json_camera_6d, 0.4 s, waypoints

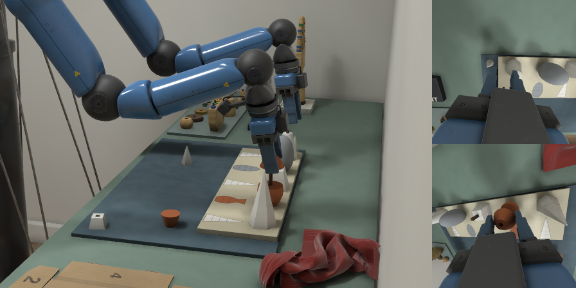R 125 36 1443, 21 84 49, -21 53 -82, 48. L 207 -71 1767, 17 95 25, -36 29 -88, 32. Base. Camera 1382, 1 -95 -32
{"right": {"position": [0.125, 0.036, 1.443], "rotation": [0.955, -0.068, -0.289, -0.211, 0.531, -0.821], "gripper": 0.048}, "left": {"position": [0.207, -0.071, 1.767], "rotation": [0.917, -0.056, -0.396, -0.364, 0.294, -0.884], "gripper": 0.032}, "base": [0.000, 0.000, 0.000]}

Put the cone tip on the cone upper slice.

{"right": {"position": [0.124, 0.036, 1.442], "rotation": [0.955, -0.068, -0.290, -0.211, 0.531, -0.820], "gripper": 0.043}, "left": {"position": [0.222, -0.054, 1.818], "rotation": [0.912, -0.031, -0.409, -0.383, 0.291, -0.877], "gripper": 0.032}, "base": [0.000, 0.000, 0.000]}
